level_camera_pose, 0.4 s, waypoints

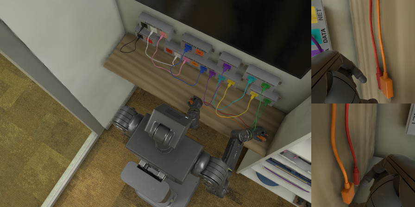R 491 1618 361, 65 65 -39, 51 0 86, 18, tips 13 18 104, 13 61 105, 6 37 62, -8 34 55, -18 33 50. L 104 1602 585, -43 65 63, -83 0 -56, 18, tips 13 -18 104, 13 -61 106, 6 -37 62, -9 -34 55, -18 -33 50. Base. Camera 2504, -7 94 34, 100 7 0
R623904340565565461551500586018t500500500i500500500m500500500r500500500l500500500 L526900396457565563417500444018t500500500i500500500m500500500r500500500l500500500 B500500500

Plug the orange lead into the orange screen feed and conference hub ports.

R623909340565565462551500586010t500506500i500495500l500500499
